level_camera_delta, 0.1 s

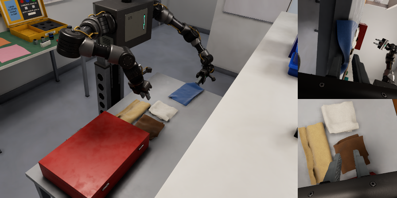R 33 730 987, 36 90 24, 80 -17 -58, 27. L 427 923 1450, -55 19 -81, -11 -98 -15, 22. Base. Camera 941, 4 60 80, 100 -7 0

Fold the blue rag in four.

R500500500500500500500 L499501499502500499498 B500500500
